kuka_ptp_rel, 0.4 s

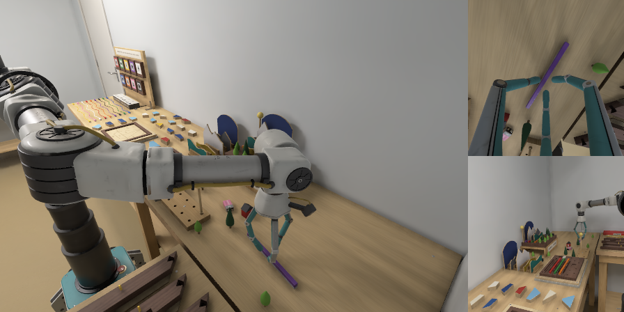R joints 112 93 -119 65 -88 82 -19, 369 -725 37, 0 1 -100, -99 14 0, 29, tips 0 -21 200, 19 10 199, -18 11 199. Torso joints 383. Base. Camera 31 -996 554, 56 67 -48, 76 -65 -2

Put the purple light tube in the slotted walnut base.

PTP_REL {A1 -2.04, A2 -0.75, A3 -1.40, A4 -0.60, A5 1.91, A6 -2.93, A7 -0.20}
GRIP(29.4)
